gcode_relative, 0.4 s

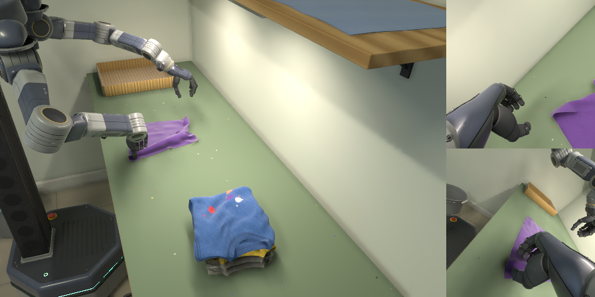R 366 -177 798, 0 12 -99, 5 99 12, 29, tips 15 25 124, 21 70 125, 4 68 125, -12 64 121, -28 66 109. L 625 88 884, 7 -1 -100, -99 14 -7, 36, tips 15 -21 124, 21 -72 125, 4 -72 126, -12 -73 121, -27 -75 109. Base. Camera 336 -1324 1563, 26 79 -56, 95 -30 1

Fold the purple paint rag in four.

T1 G91 G1 X-1.5 Y-11.2 Z-0.8
T1 M100 (middle) 0.0 -1.1 0.2
